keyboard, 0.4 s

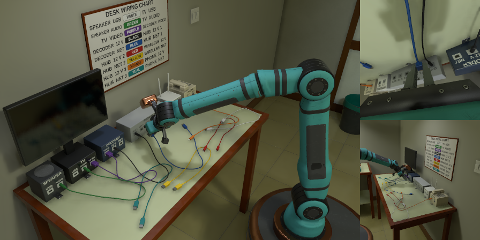R -128 827 1182, -35 78 52, -83 0 -56, 15. Base. Camera 915, 0 54 84, 100 0 0

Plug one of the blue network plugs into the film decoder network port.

> a68 f21 s31 q12 x15
